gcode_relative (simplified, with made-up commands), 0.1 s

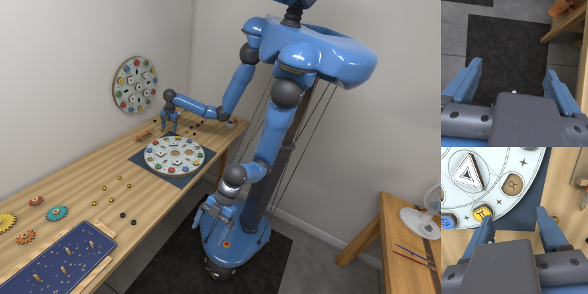R 469 -297 78, 0 1 -100, 90 -44 0, 64. L 356 487 187, 36 38 -85, 72 -70 0, 94. Base. Camera 499 886 880, -24 -76 -61, -97 19 15

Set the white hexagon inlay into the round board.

T1 G91 G1 X-6.3 Y-28.1 Z0.4 A-0.1 B0.0 C-7.5 S64.4
